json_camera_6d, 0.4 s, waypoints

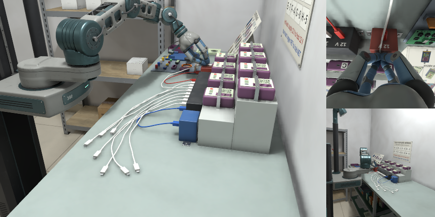R 193 -220 1322, 65 75 14, 68 -65 33, 0, tips 0 -9 158, 9 0 158, 0 10 159, -10 0 160. Base. Camera 1276, -1 -90 -44
{"arm": {"position": [0.193, -0.220, 1.322], "rotation": [-0.343, 0.116, 0.932, 0.682, -0.652, 0.332], "gripper": 0.000, "thumb": [0.000, -0.009, 0.158], "index": [0.009, 0.000, 0.158], "middle": [0.000, 0.010, 0.159], "ring": [-0.010, 0.000, 0.160]}, "base": [0.000, 0.000, 0.000]}

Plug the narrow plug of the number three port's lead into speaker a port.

{"arm": {"position": [0.176, -0.223, 1.328], "rotation": [-0.343, 0.117, 0.932, 0.682, -0.652, 0.333], "gripper": 0.000, "thumb": [0.000, 0.002, 0.153], "index": [-0.006, 0.000, 0.150], "middle": [0.000, -0.007, 0.150], "ring": [0.007, 0.000, 0.150]}, "base": [0.000, 0.000, 0.000]}
